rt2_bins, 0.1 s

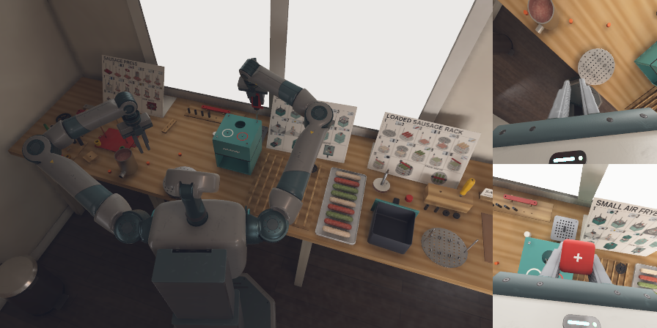R 746 -186 356, 36 -9 -93, -25 -97 0, 42. L 490 306 318, 0 0 -100, 55 -83 0, 21. Base. Camera -501 -205 1446, 62 4 -78, 2 -100 -4

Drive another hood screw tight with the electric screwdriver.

0 128 128 131 128 128 128 191 128 128 128 128 128 128 214 128 128 128
